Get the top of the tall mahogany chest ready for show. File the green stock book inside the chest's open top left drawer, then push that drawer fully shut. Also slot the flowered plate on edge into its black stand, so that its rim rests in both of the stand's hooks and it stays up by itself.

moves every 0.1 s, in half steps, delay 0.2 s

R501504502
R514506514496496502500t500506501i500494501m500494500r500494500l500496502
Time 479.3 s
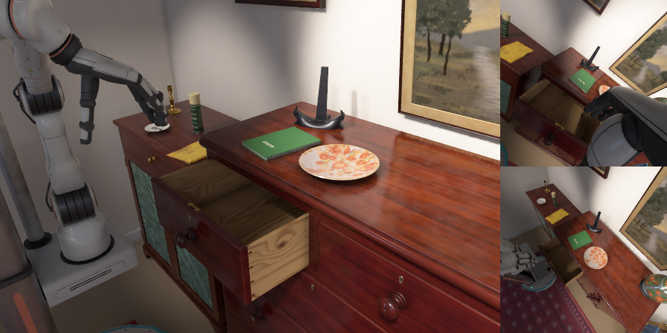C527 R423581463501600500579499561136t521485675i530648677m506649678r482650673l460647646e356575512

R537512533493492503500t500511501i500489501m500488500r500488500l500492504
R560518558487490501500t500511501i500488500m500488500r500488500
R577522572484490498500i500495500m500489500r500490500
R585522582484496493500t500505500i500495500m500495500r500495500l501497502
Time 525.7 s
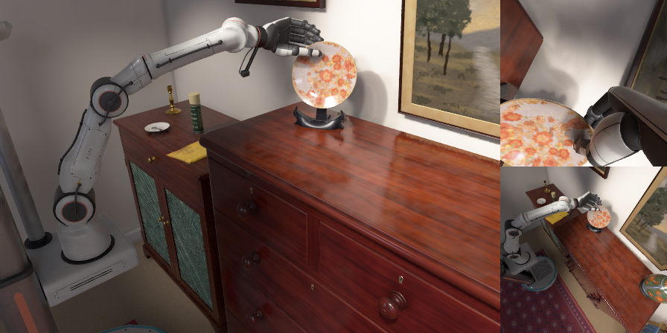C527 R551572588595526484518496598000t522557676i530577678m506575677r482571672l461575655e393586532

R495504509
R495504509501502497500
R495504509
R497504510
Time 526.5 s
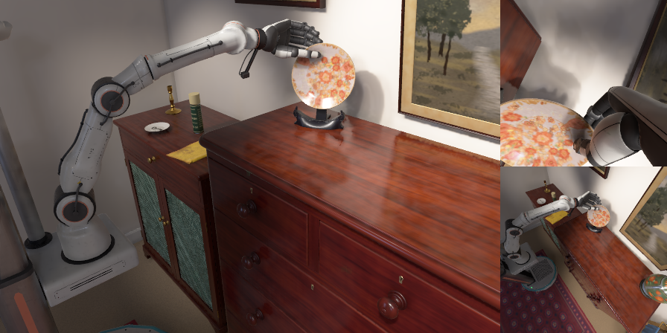C527 R551575593595526481521495598000t522557676i530577678m506575677r482571672l461575655e393586534

R496508506500502500500
R495510504
R494510502t498519493m500493496
R496508500
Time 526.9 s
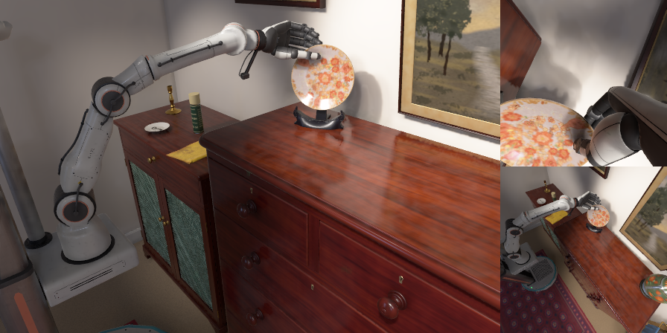C527 R551576595595526480522495598000t522557676i530577678m506575677r482571672l461575655e393586534

R497508497
R497512497
R497512497
R497510497
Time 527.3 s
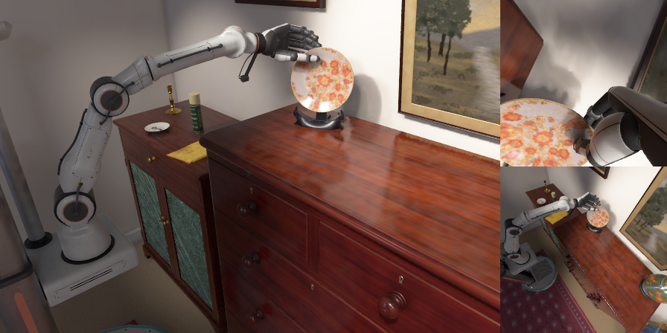C527 R551578595595526480522495598000t522557676i530577678m505574676r482571672l461575655e393586534

R496510495
R496510495
R494508496
R495508498
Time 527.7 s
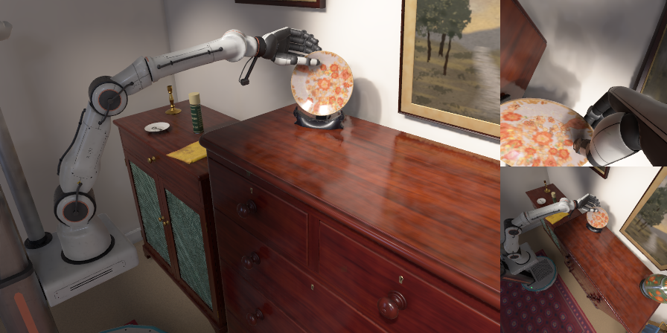C527 R551581595595526480522495598000t522557676i530577678m505574676r482571672l461575655e392585534

R497510497
R497510497
R496510495
R496510495
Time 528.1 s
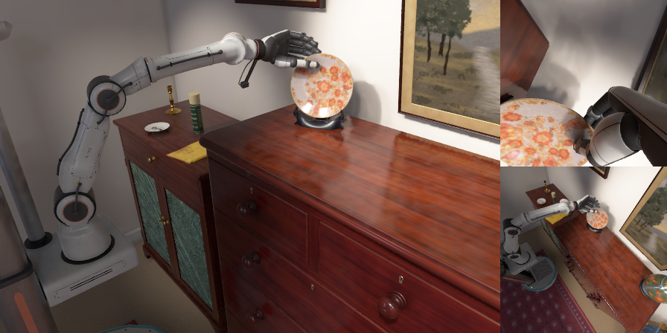C527 R550583594595526480522495598000t522557676i530577678m505574676r482571672l461575655e391585533

R497510497
R497512497
R497514497
R499498498
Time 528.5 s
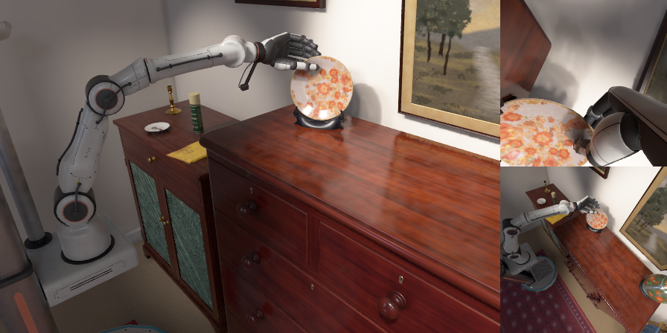C527 R550585594595525480522495598000t522557676i530577678m505574676r482571672l461575655e390584533

hold
hold
hold
hold
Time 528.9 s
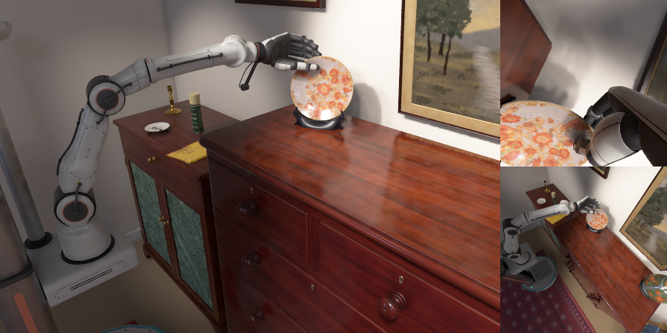C527 R550585594595526480522495598000t522556676i530577677m505574677r482571672l461575655e390585533

hold
R497500499502500499500t499510497i499493497m501496498r500499500
Rt499500500i500499500m500499500r500499500
Rt500499500i500501500m500501500r500501500l500501500
Rt500499500i500502500m500502500r500502500l500502500
Rt500499500i500502500m500503500r500503500l500503500
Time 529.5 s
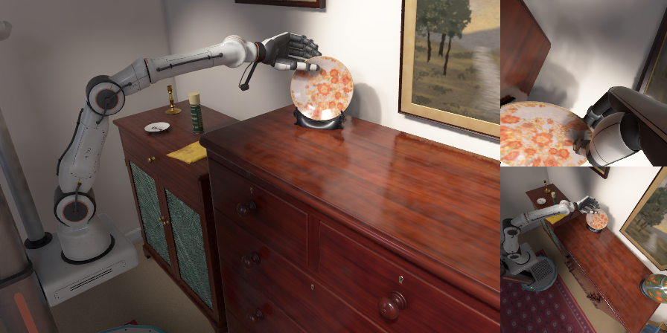C527 R550585594595526481522494597000t522555676i530578678m506575677r482572673l461575655e390584533

Rt500498500i500503500m500503500r500503500l500504500
R497502499t499491499i500508500m500510500r500513500l499511500
Rt499490500i500509500m500511500r500513500l500513500
Rt500493500m500508501l500511500
Rm500504501r500506500
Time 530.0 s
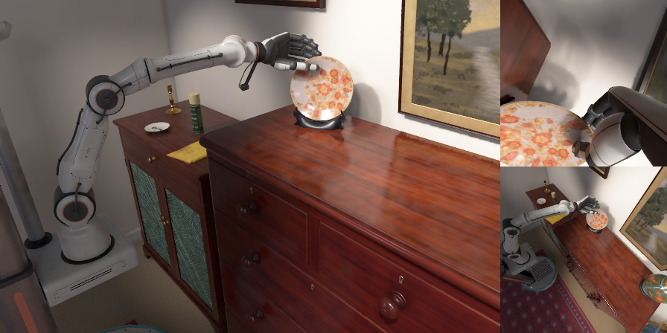C527 R550585594595526481522494597013t521549676i530584678m506583677r482581672l461584655e390584533

R493494499t500496500i500504500m500505500r500507500l500506500
R483484500t500490500i500510500m500510500r500511500l500510500
R475474502t500489500i500510500m500510500r500511500l500510500
R473472502
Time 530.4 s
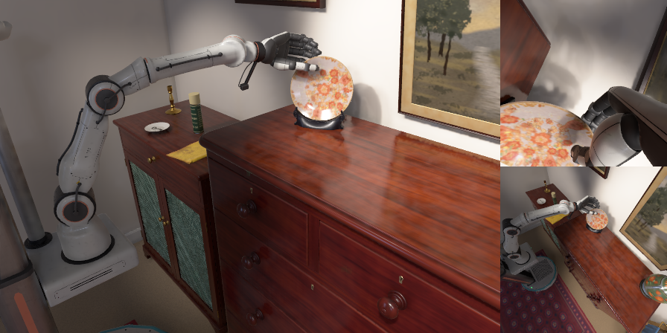C527 R550584594595526480522495597027t521542676i530591678m506591677r482592672l461595655e390584533

R473474502i500503500
R471476503
R463474504
R451470507
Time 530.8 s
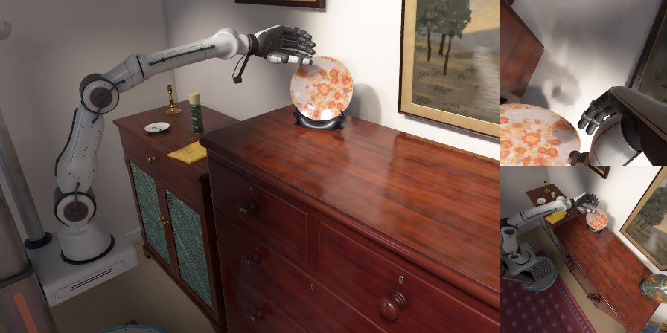C527 R544578595595526480522494597045t521533676i530600678m506600678r482601672l461603655e386583532

R441466509
R435464509
R441468509
R454476508
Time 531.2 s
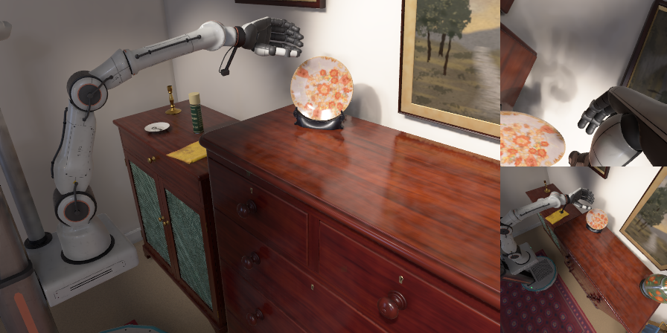C527 R533571597595526481522494597046t521533676i530600678m506600678r482601672l461603655e379580530

R470488506
R487496501
hold
hold
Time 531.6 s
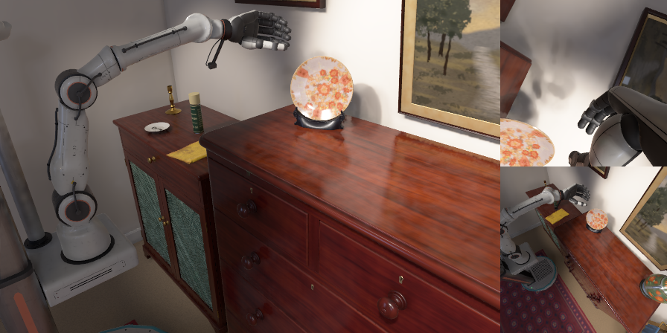C527 R524566599595526480522494597046t521533676i530600678m506600678r482601672l461603655e373578528

hold
hold
hold
hold
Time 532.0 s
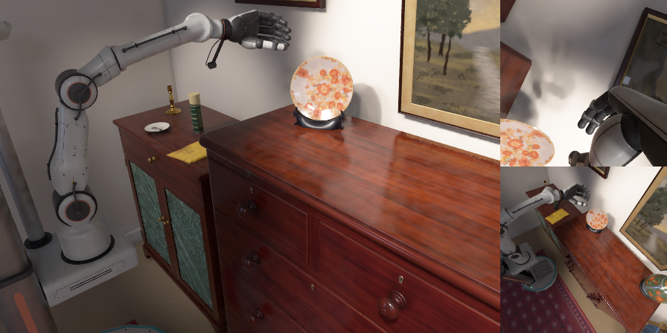C527 R525566599595526480522494597046t521533676i530600678m506600678r482601672l461603655e373578528

hold
hold
hold
hold
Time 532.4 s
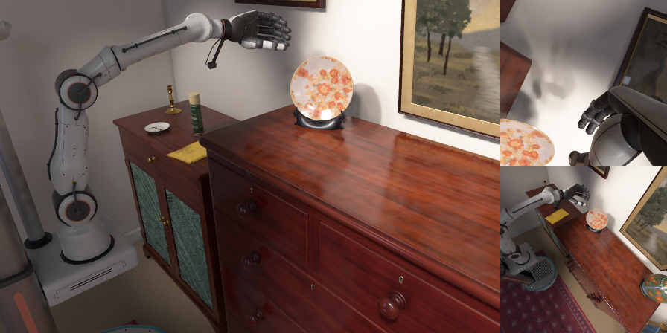C527 R525566599595526480522494597046t521533676i530600678m506600678r482601672l461603655e373578528

hold
hold
hold
hold
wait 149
done
